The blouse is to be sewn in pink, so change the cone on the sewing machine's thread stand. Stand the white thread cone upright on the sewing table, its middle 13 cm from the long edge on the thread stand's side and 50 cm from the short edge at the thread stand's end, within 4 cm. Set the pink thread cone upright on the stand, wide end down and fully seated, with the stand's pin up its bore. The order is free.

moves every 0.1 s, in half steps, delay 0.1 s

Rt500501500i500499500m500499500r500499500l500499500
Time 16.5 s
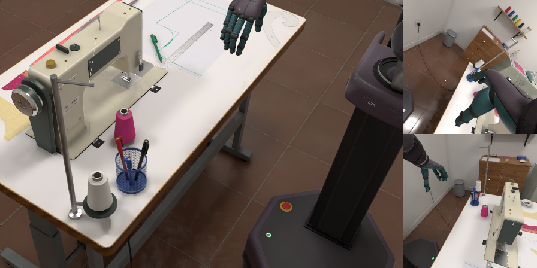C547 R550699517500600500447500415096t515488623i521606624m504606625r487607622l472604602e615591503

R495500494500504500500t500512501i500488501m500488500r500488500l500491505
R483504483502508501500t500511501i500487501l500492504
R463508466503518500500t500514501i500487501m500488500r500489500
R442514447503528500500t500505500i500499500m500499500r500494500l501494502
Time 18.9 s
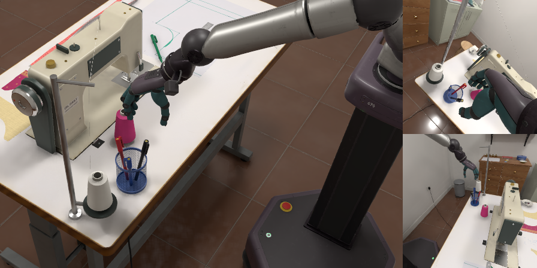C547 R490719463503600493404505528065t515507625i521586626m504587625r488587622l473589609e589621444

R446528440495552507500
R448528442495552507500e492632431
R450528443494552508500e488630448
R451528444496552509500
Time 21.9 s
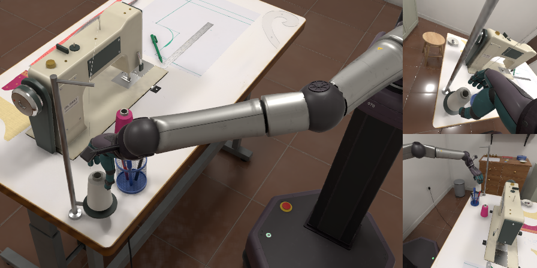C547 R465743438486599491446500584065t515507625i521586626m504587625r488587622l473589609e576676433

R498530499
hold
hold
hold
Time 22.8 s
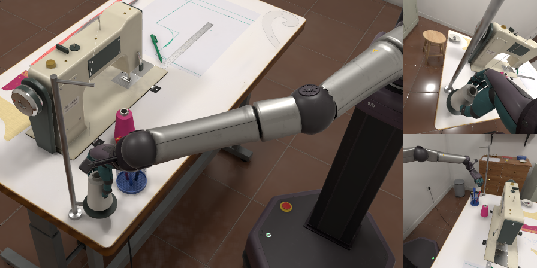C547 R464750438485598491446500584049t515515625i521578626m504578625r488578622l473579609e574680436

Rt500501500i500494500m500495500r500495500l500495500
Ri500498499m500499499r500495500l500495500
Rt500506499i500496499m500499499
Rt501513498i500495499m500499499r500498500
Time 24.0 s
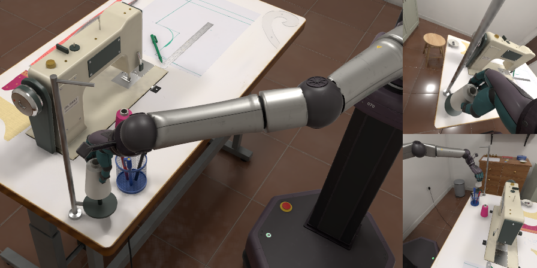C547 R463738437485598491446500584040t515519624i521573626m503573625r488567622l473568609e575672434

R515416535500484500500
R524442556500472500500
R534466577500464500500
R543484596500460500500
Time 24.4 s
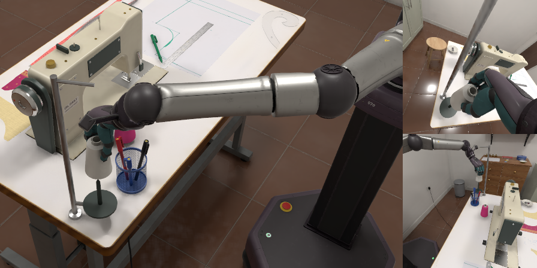C547 R465721441486598489441500581040t515518624i521573626m503573625r488567622l473568609e579662431

R548496612500468500500
R553502623500482500500e516428511
R556506629503500500500e509446516
R557508635503512500500e503462517
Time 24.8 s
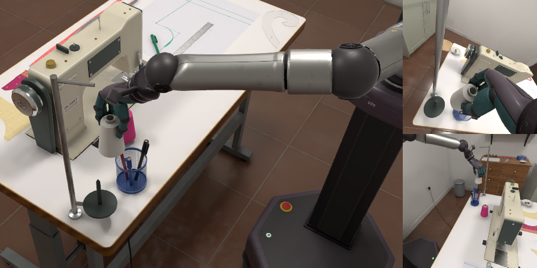C547 R471720457488598487427501569040t515518624i521573626m503573625r488567622l473568609e584648430

R557512638503522500500e496470519
R557516638500526500500e491478520
R558524636500528500500e485488521
R560534635500528500500e481496523
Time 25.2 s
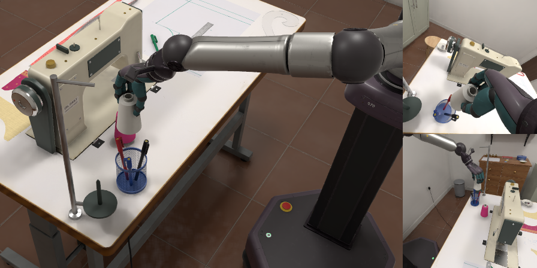C547 R478721475487599489432500573040t515518624i521573626m503573625r488567622l473568609e584642433

R560544630500530500500e476506524
R561554626500530500500e473512525
R563560622500530500500e467522526
R563564620500532500500e464526531
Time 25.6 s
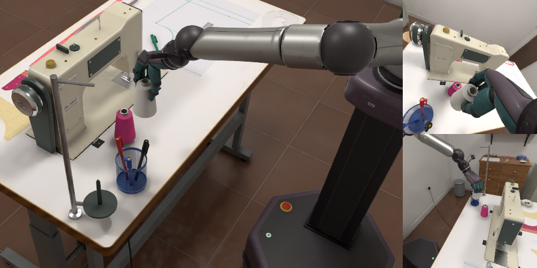C547 R487727496486598490444500583040t515518624i521573626m503573625r488567622l473568609e580642437

R563566620500532500500e461528534
R563566620500532500500e459530542
R562568617500530500500
R559570615500530500500
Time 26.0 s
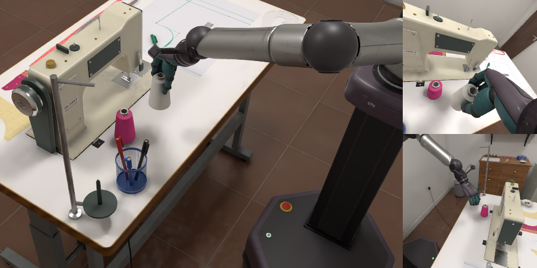C547 R497738517484598493461500592040t515518624i521573626m503573625r488567622l473568609e574646442

R554576601500526500500
R545584585502522501500
R534584560502516501500
R521572537
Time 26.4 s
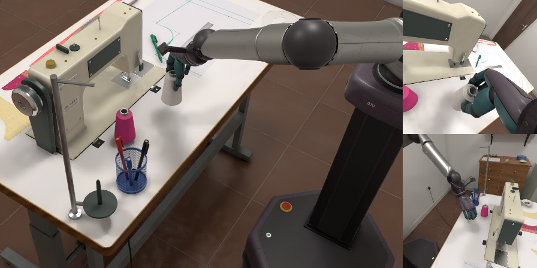C547 R505750533483598495474500597040t515518624i521573626m503573625r488567622l473568609e567651450

R512550518500506500500
R507528507
hold
R503502502500500500500
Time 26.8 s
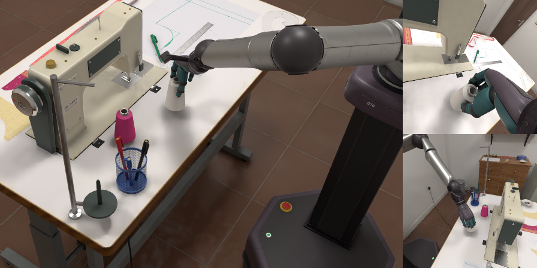C547 R507760538483598496479500598040t515518624i521573626m503573625r488567622l473568609e564658454

hold
Rt500513498m501496499
hold
R503502500
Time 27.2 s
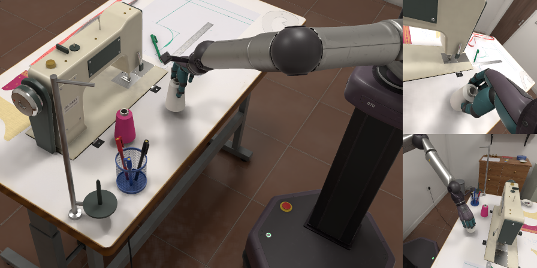C547 R508761538483598496479500598040t515518624i521573625m504573625r488567622l473568609e564658454

R504512501
R504520501
R503524502
R502522501
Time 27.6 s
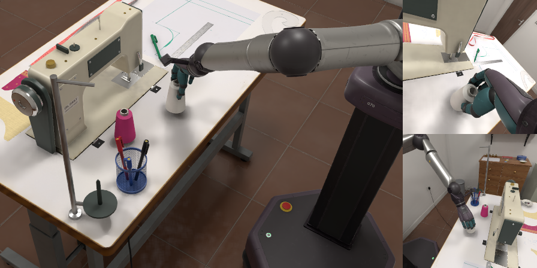C547 R508763538483599496479500598040t514518624i521573625m504573625r488567622l473568609e564659454

R503518500
R503512500
hold
hold
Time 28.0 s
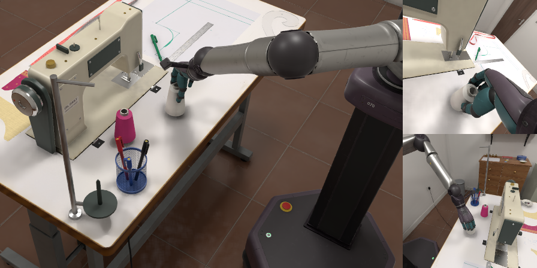C547 R508765538483598496479500598040t514518624i521573625m504573625r488567622l473568609e563661455

hold
Rt501507499i500496499m500498499
Rt500501500i500500501m500500501
Rt500498500i500502500m500502500r500502500l500502500
Rt500496500i500504500m500504500r500505500l500505500
R503498500t500490499i500510499m500511499r500512500l500516500
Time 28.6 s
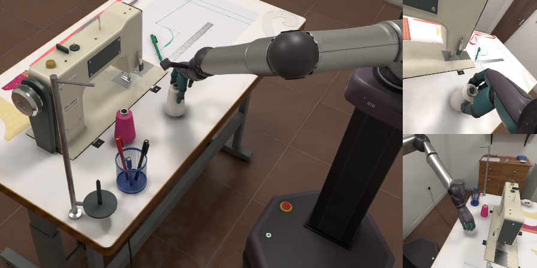C547 R508766538483598496479500598042t515517625i521575626m504574626r488567622l473569609e563661455

R502494501t500489500i500512500m500512500r500518500l500519500
R502478501t500493500r500514500
R502460501i500503500r500509500
R501432498
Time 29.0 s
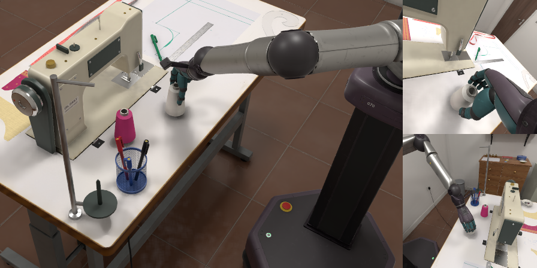C547 R508765538483598496479500598065t515506624i521587626m504586625r488585622l472589609e563661455

R496410495500498500500e519450479
R481408482500492500500e523454474
R463422469500488500500e520468475
R437450446500480500500e515486479
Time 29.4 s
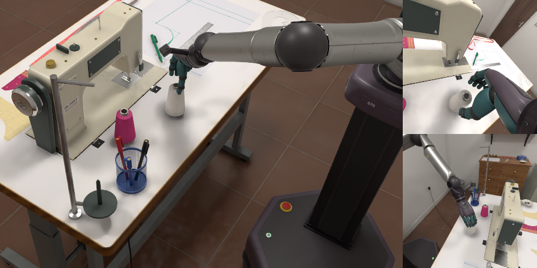C547 R506752537483598496477500597065t514506624i521586625m504587625r488587622l473589609e566654452

R414474428500472500500e507506483
R399492414500466500500
R391502409500464500500
R392504410500466500500
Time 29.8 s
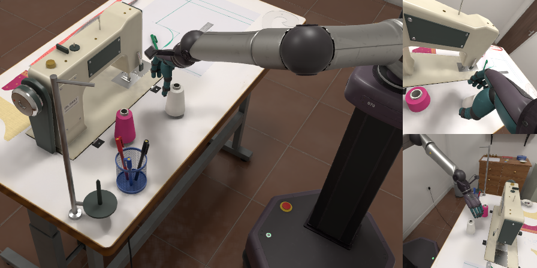C547 R495748528484599494466500594065t514506624i521586625m504587625r488587622l473589609e567654449

R400504416499468502500
R422502433499474502500
R444502451499480502500
R469500471
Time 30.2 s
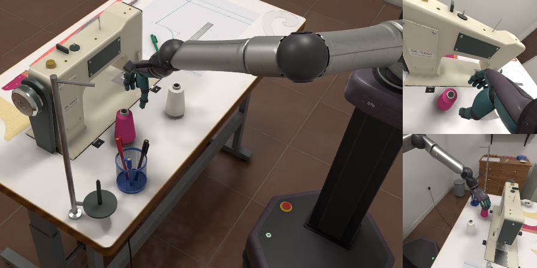C547 R478749513486599491448500586065t515506624i521586625m504587625r488587622l473589609e566658449

hold
hold
hold
hold
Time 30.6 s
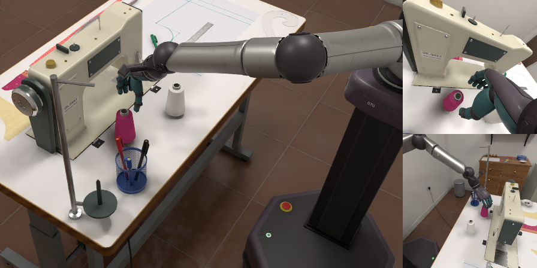C547 R475749510486599491445500584065t515506624i521586625m504587625r488587622l473589609e566659450

hold
R498510499
R497524498
R493548493
R491564491
R491570489
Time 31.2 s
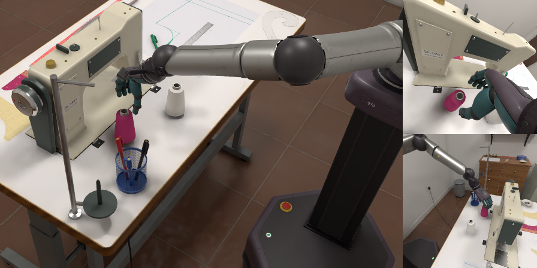C547 R474752510486599491445500584065t515506624i521586625m504587625r488587622l473589609e565662450

R491564491
R493552493
R496538495
hold
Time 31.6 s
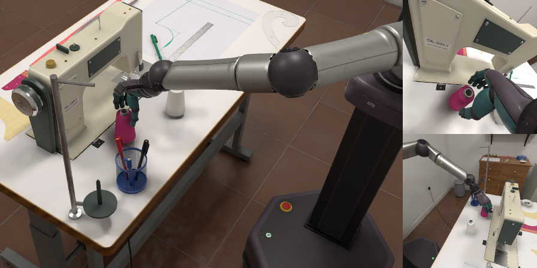C547 R472763508486599491445500584065t515506624i521586625m504587625r488587622l473589609e564670451

R501510498
hold
hold
hold
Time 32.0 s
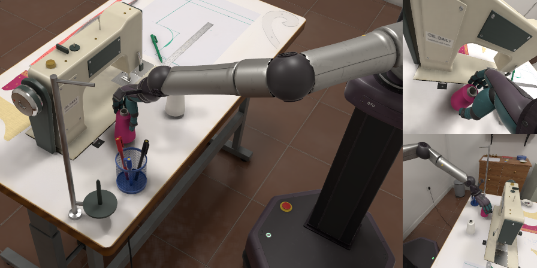C547 R472766508486599491445500584065t515506624i521586625m504587625r488587622l473589609e564673452

Rt500507500i500494500m500494500r500495500l500497500
Rt500513500i500488500m500488500r500489500l500490500
Rt500513500i500488500m500488500r500489500
Rt500511500i500488500m500488500r500488500
Rt500498500i500499500m500495500r500494500l500493499
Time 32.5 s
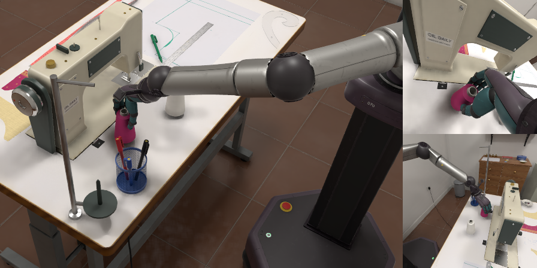C547 R472766508486599490445500584045t515516624i521576626m504576625r488578622l473579610e564673452

Rt501499500i500498500m500499500r500494500l500495500
Rt501506499i500497499l500494500
Rt501513498i500495499m500500499
R503496500t501515498i500493499m500498499
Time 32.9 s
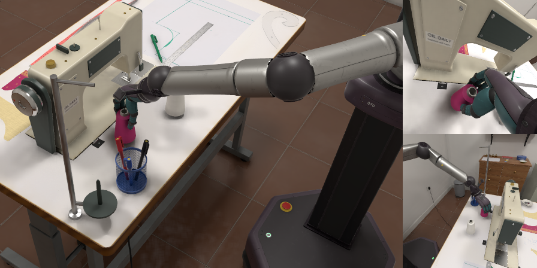C547 R472766508486599491445500584044t515515625i521575626m504573626r488570622l473573610e564673452

R503482500t501513498m500497499e502496494
R503464500t501513498i499491498m500494499r500498500l500498500
R506434492500498500500i499490498
R513408482500496500500
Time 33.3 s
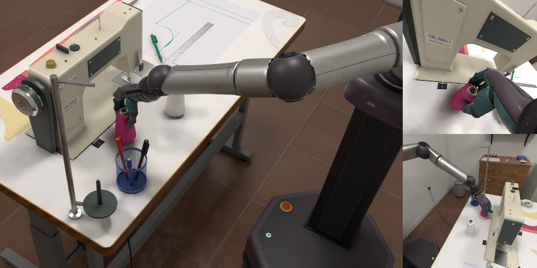C547 R472764508486599490445500584041t515518624i521575626m504574625r488569622l472571609e564672451

R524390466500492500500
R535382446500490500500
R539382430500486500500
R539384420500484500500e563406444
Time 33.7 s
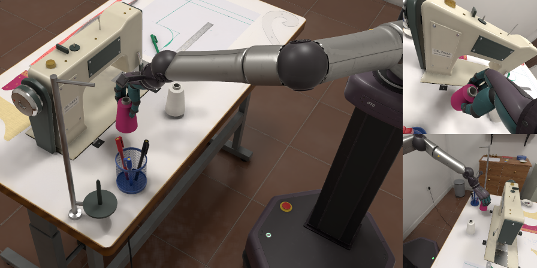C547 R474749503486598490443500582041t515518624i521575625m504573625r488567622l472570609e568659446

R532390410500484500500e564420447
R524396402500482500500e566436448
R513406392500482500500e559452454
R498420384500482500500
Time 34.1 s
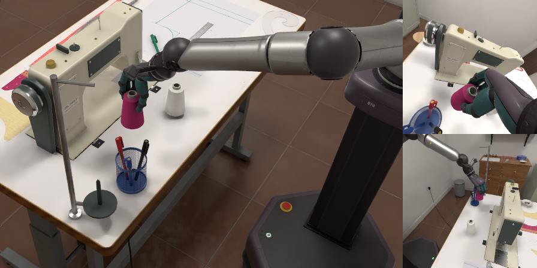C547 R479732490486598489436500577041t515518624i521575625m504573625r488567622l472570609e577646438

R481438377500482500500
R465458373500482500500
R452480376500484500500
R445496383
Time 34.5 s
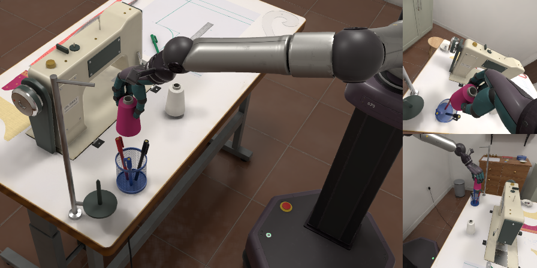C547 R477721471487598488429500570041t515518624i521575625m504573625r488567622l472570609e584643432

R444506385498504499500
R448510386498520499500
R458510392500534500500
R470506403500540500500
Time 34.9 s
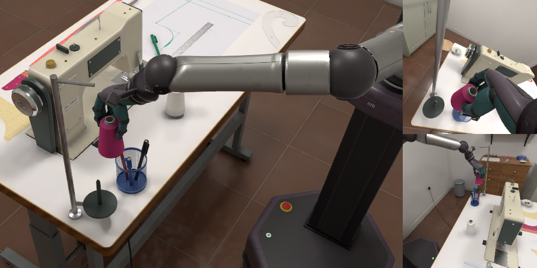C547 R468722453488599487428500570041t515518624i521575625m504573625r488567622l472570609e582652430

R480504425500538503500
R489502446499530502500
R495502469
hold
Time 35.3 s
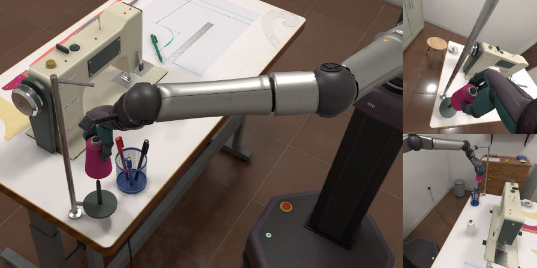C547 R464723439486599490443500582041t515518624i521575625m504573625r488567622l472570609e577664432

hold
hold
R503496500500500500500
hold
